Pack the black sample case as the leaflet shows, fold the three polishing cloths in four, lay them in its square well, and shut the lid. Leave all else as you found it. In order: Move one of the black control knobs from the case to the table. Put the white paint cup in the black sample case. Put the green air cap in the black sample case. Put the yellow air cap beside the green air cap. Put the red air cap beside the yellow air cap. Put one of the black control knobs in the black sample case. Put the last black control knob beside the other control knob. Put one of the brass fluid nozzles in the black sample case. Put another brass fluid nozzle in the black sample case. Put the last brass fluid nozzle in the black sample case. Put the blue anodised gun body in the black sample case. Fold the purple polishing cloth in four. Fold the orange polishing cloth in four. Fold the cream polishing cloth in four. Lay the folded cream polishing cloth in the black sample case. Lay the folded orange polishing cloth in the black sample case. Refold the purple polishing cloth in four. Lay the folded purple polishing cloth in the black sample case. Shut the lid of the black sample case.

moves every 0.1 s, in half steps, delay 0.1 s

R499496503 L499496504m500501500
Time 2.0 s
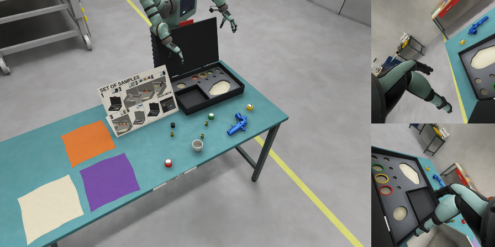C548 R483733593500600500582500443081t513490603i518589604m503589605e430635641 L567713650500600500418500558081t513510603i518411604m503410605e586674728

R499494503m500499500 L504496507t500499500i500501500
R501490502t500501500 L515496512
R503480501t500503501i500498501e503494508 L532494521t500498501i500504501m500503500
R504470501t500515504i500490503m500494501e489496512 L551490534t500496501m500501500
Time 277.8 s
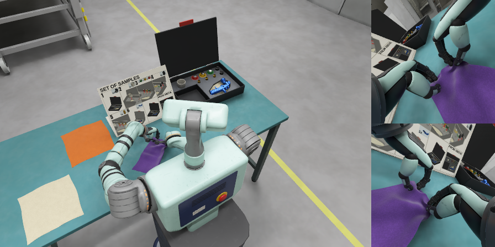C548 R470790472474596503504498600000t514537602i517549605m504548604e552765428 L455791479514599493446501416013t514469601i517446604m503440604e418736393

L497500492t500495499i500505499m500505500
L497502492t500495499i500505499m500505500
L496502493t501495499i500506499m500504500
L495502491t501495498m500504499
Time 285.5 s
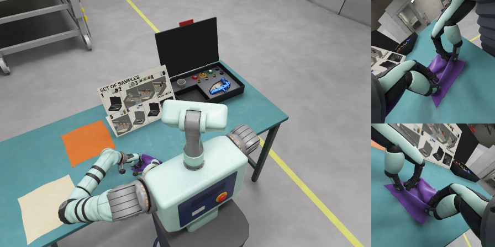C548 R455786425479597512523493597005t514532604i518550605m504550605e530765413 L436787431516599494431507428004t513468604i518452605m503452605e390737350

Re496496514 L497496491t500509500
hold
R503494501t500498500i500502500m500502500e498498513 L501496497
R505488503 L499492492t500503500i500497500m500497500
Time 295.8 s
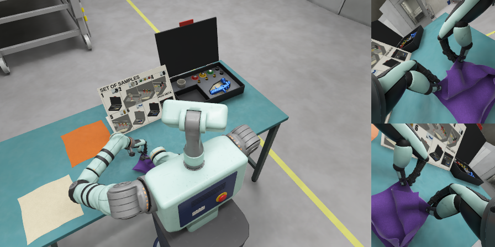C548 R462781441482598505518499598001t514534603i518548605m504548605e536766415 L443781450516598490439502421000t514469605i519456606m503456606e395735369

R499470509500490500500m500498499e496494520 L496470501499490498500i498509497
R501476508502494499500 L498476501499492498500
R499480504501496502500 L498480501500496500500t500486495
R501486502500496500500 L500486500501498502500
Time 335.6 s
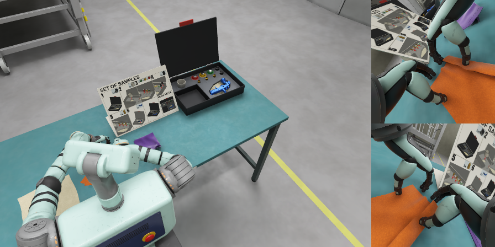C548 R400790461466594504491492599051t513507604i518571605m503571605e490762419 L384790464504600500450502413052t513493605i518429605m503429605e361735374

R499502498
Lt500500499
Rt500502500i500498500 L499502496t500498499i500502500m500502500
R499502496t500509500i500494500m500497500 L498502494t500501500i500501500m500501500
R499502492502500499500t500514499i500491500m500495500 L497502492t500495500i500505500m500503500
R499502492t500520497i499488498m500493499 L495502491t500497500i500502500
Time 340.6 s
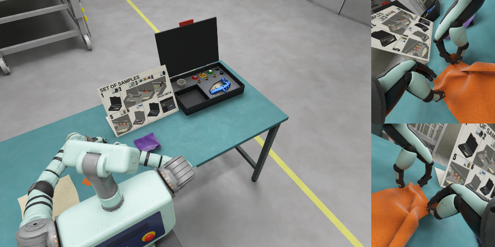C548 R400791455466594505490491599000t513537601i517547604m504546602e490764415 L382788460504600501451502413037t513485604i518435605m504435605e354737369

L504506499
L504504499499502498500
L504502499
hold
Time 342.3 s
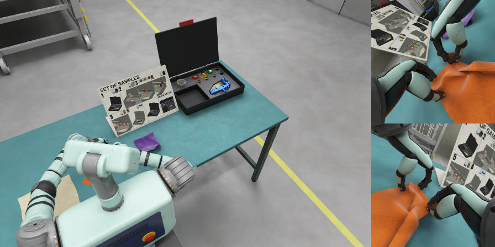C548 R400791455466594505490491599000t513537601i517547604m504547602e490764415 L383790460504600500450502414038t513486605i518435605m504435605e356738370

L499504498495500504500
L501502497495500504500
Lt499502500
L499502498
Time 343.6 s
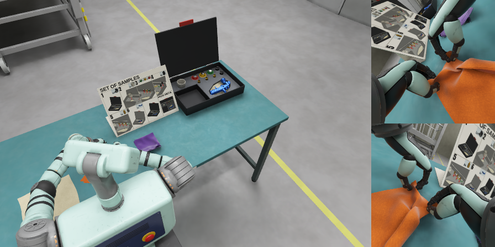C548 R400791455466594505490491599000t513537601i517547604m504546602e490764415 L383791459503600497450499413004t514464600i518450603m504445603e356738370

Lt500496499i499505499m500503500
L497504492t500495499m500503500
L496504493i500506499
L495504491t500494498m500503500
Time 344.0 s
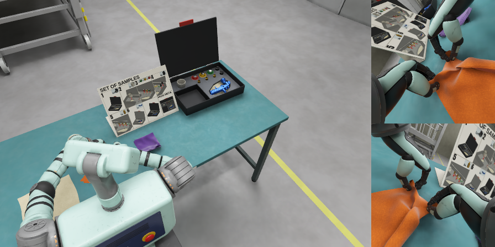C548 R400791455466594505490491599000t513537601i517547604m504547602e490764415 L382791458503600497450499413002t514463600i517450603m504448603e355738369

L495504491t500493498i500507498m500504500
L494504494i499507498
L494504494i499508498m500504500
L493506492t500493497
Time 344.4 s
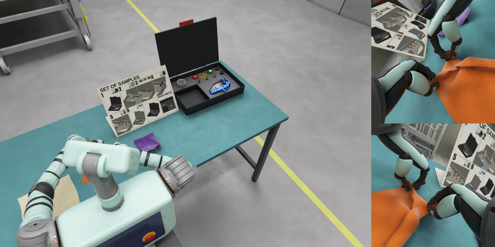C548 R400791455466594505490491599000t513537601i517547604m504546602e490764415 L382791457503600497450499413000t514463601i517450604m503449603e354738368

L494504494t500492497i500509497m500504499
Li500510497
hold
Lt500491496m500504499
hold
L496506495
Lt500490496
R499500496 L496502495
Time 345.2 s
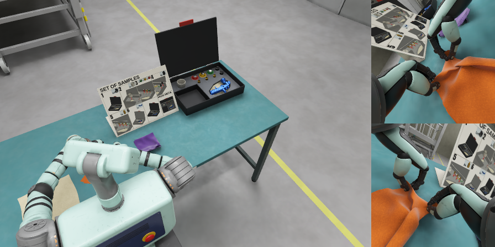C548 R400791455466594505490491599000t513537601i517547604m504546602e490764415 L382791457503600498450499413000t515463602i518451604m503451604e353739368

R499494496 L496496495i499510497
R501488496 L496488493
R501482496m500498500 L497482492i499511496m501504499
R499480492 L497480492t500489496
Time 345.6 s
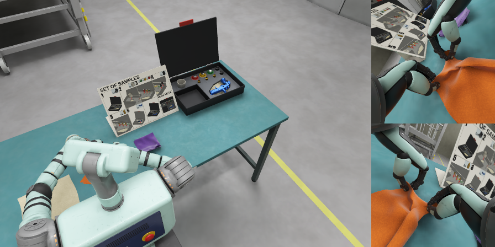C548 R400789455466594505490492599000t513537601i517547604m504546603e490764415 L381790456503600497450499413000t515463602i518451605m503452604e352739367

R501478489t501510496i500490497 L496476489
R500476487t501505498i500494498m500500501 L497474486m500504498
R498474488t500503499 L497474486t500488495i499512496m500505498
R498476488t500502500i500496499 L496476487
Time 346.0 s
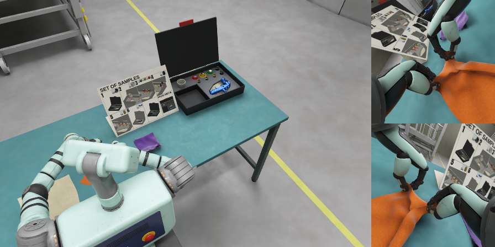C548 R400785453466594505490491599000t513537602i517547604m504546604e489765414 L381786455503600497450499413000t515463602i518451605m504452605e349738366

R498480488t500502500 L496480489
R499484490 L497484492i500513495
R500488494 L500486494m500505498
R501490496t501503499i500495498 L500490494
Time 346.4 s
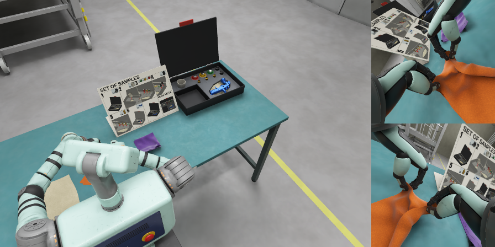C548 R399781451466594505491492599000t513536603i517547605m504546604e487765413 L380781453503600497450499413000t514463603i517451605m504452605e346736364

Lt500487494
hold
hold
R498492488 L498490488
R496486476e490502495 L495484478
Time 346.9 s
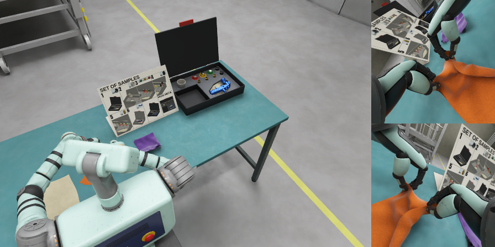C548 R399780451466594505490492599000t513536603i518547605m504546604e487765413 L380781452503600497450499413000t515463603i517451605m504452605e346736364

R496484470e489504493 L492484475
R496484470e488506489 L492484475
R497484472e485506488 L494484475
R498484473 L494482475
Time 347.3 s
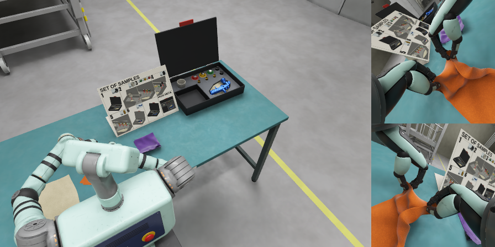C548 R398778445466594505490491599000t513536603i518547605m504546604e485767411 L379778447503600497450499413000t515463603i517451605m504452605e341736360

R497486472 L494484475
R497488472 L494488475
R495492472 L493494473
R496498470 L491498473
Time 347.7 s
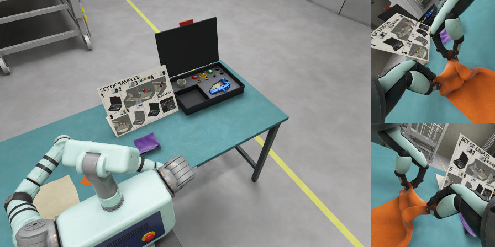C548 R397775439466594505490491599000t513536603i518547605m504546604e482769407 L377775442503600497450499413000t515463603i518451605m504452605e337736356

R496502470e497500499 L491500473
R496504470t501505498i499494498m500499499e499494511 L493504473
R497504472t501507498i499493498m500498499e497498503 L493504473
R497504472t501509497i499491497e495504491 L492504471
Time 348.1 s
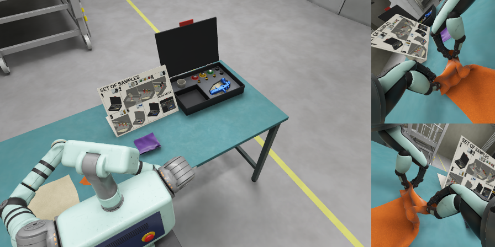C548 R396775433466594505491491599000t513536603i518547605m504546605e481769406 L376775437503600497450499413000t515463603i518451605m504452605e334737351

R496504470t502510496i499490496m500497498e495506485 L491504472
R497506472t502512495i499488495m500496498e495506485 L491506473
R498508475t502513494m500495498e498504488 L492508475
R498512475e499504490 L493510479
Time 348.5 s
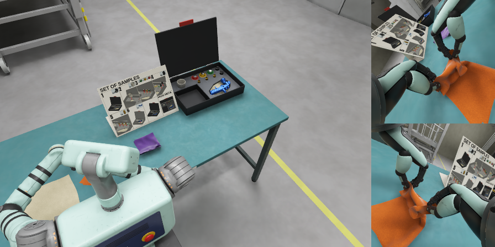C548 R394777427466594505491491599000t513537603i517547605m503546604e480770403 L374777430503600497450499413000t515463603i518451605m504453605e331738345

R501512477 L493512479
R501512478 L493512479
R500512481 L494510483
R501510485 L496508487
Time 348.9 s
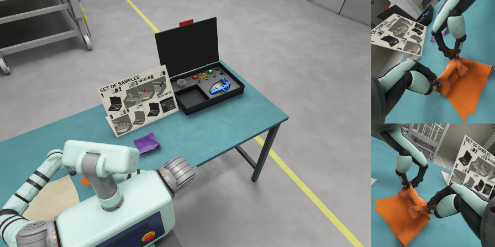C548 R393780421466594505491491599000t513537603i517547605m503546604e479771400 L373780426503600497450499413000t515463603i518451605m504453605e330740341

R503506489 L494506489
R502504493 L496504493
hold
R504498499
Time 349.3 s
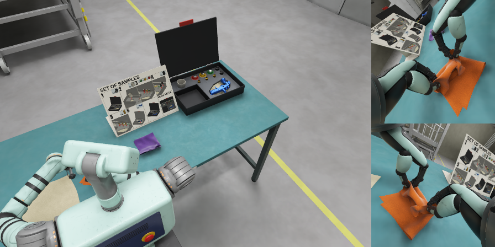C548 R393782419466594505490491599000t513537603i517547605m503546604e479772399 L372782423503600497450499413000t515463603i518451605m504453605e329741338

hold
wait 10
R506482504 L499482504
R508464510 L499466511
R508458512 L500460513
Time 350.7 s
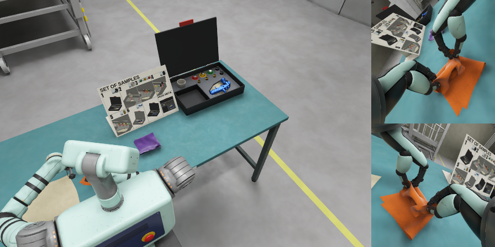C548 R393781419466594505490491599000t513537603i517547605m503546604e479772399 L372781423503600497450499413000t515463603i518451605m504453605e329740339

R510460511e486496503 L500460513
R508460512e485496505 L501462515
R509462516e484496503 L502462518501498502500
R511468522e490494508 L503468522
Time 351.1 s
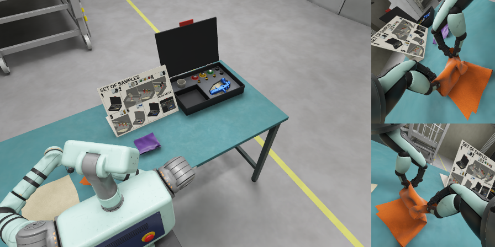C548 R394773422466594505491492599000t512537603i517547605m503546604e476771399 L373774426503600497450499414000t515463602i518451605m504453605e328736343

R513474527499500498500e496492512 L505474528501500502500
R514476531 L506476532
R515478533 L506478532
R514482535 L506480532
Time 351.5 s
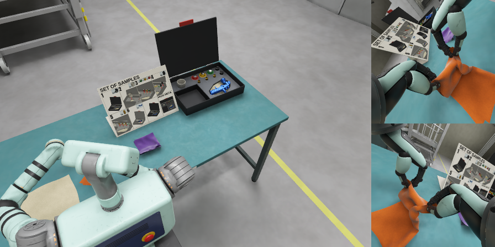C548 R395767428466594504490492599000t513537603i517547605m503546604e474770401 L374768432502600497450498413000t515463602i518451605m504453604e330732349

R513486534e512486536 L506484532
R514492531e520482546 L506492532
R515498533e521484537 L506496532
R513502534e517492520 L506502530
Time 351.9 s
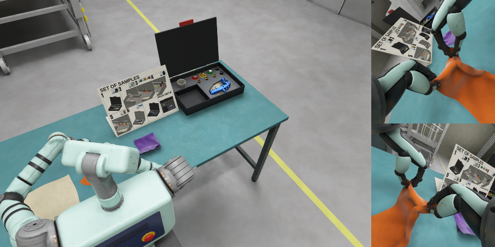C548 R397764435466594504490492599000t513537603i517547605m503546604e476767408 L376765439502600497450498413000t515463602i518451605m504453604e333730355

R513506532e517494513 L505504528
R513506525 L504504524
R511504522 L502504518
R509502516 L501502515
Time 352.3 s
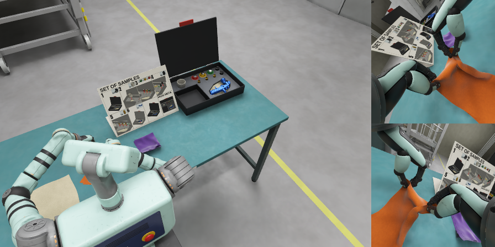C548 R399766442466594504490492599000t513537603i517547605m503546604e480766411 L378766446502600497450498413000t515463602i518451605m504453604e337730360

R508500510 L497500511
R506500506
hold
hold
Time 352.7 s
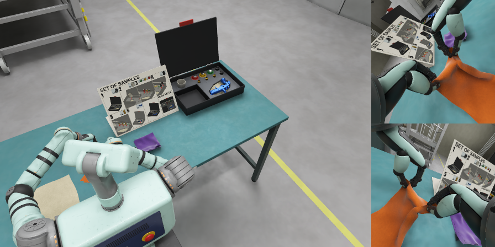C548 R400767444466594504490492599000t513537603i517547605m503546604e482765413 L378767448502600497450498413000t515463602i518451605m504453604e339730362

R501478497502494499500 L495478491500492500500
R501460497502486499500 L493458485500484500500
R499452496500482500500 L494452483501482502500
R499452498500482500500e491482524 L494454483501482502500
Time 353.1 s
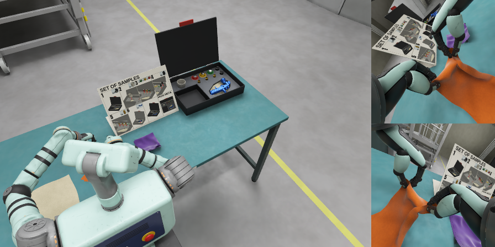C548 R399764444466594504487491599000t512537603i517547605m503546604e481764414 L378764447503600497454499411000t515463602i518451605m504453604e337728361

R499454498500482500500e492480526 L495454485500482500500
R499456503500482500500i500488495e491480524 L496456487500482500500
R496460508500478500500e496476527 L497462491500478500500
R496464512500476500500e504474530 L498466494500476500500
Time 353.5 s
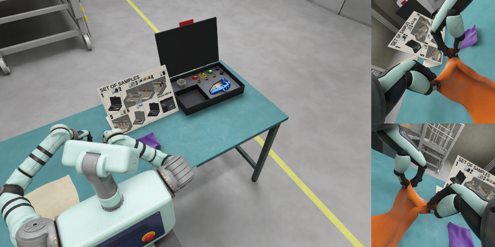C548 R398754444466594498471492595000t512537603i518547605m503546604e479761418 L377754443503600498468499405000t515463602i518451605m504453604e333723359

R496468514500476500500 L499468496498476501500
R495472516500476500500 L499472498498476501500
R493472517500474500500 L499472498500476500500
R493470517500474500500 L499472498500476500500
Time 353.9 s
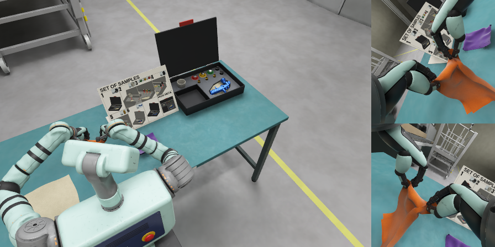C548 R397747447468594492454492589000t513538602i519546605m503545604e480755425 L377747443503600498486498401000t515463602i518451605m504453604e332718360

R494470515501476502500 L499474496500474500500
R494472515501476502500t501510496i498490496m500497499 L499472496500474500500
R494472515500476500500t501505499i498494498m500499500 L499472498500476500500
R494472515500476500500t501504499 L499474498501478502500
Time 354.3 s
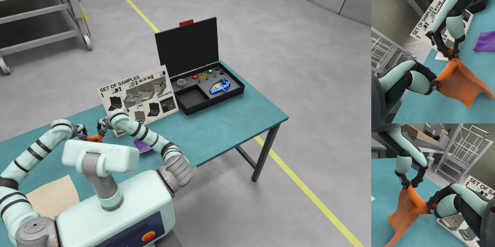C548 R395743450469594486440492579000t513538602i519546605m503545604e480750430 L376743443504600499504498400000t515463602i518451605m504453604e332714362

R494476515501478502500t501506498i499492497m501498499 L499476498501480502500
R496480512501482502500t502509496i499490496m501497498 L499478498500482500500
R498484507500488500500t502511496i499489496m500496498 L499484496500486500500
R499488503500492500500t502512495i499488495 L499488496500492500500
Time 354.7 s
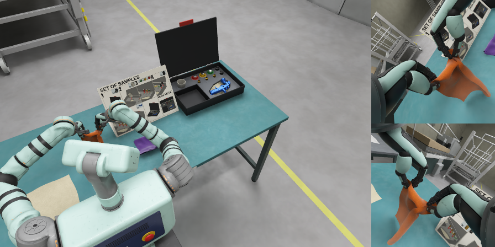C548 R394737454472594481426492566000t512538603i518546605m504545605e479745433 L376737443503600499522499402000t515463602i518451605m504453604e333709364

R500492500t502514494i499487495m500495498 L499494496500496500500
hold
hold
L501496497
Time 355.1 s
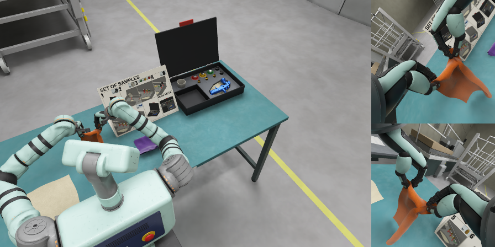C548 R393736455473594479423492563000t512538603i519546605m503545605e478744434 L376736443503600499526499404000t515463602i518451605m504453604e333707364

hold
Rm501495497
hold
hold
